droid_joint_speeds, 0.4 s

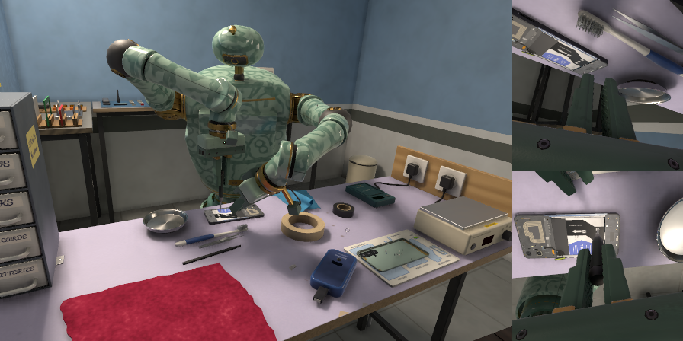R joints 141 15 -116 96 -86 86 -165, 534 -49 119, 1 -1 -100, 49 -87 1, 11. L joints 112 9 -102 50 -70 103 50, 594 -8 73, -45 -50 -73, 73 -68 2, 10. Torso joints 139. Base. Camera 1282 -34 419, -94 9 -34, 8 100 5

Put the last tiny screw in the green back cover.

[0.00, 0.00, 0.00, 0.00, 0.00, 0.00, 0.00, 1.00, -0.12, -0.01, 0.01, 0.28, -0.02, -0.22, 0.10, 0.88, 0.000, 0.000, 0.000, 0.000]
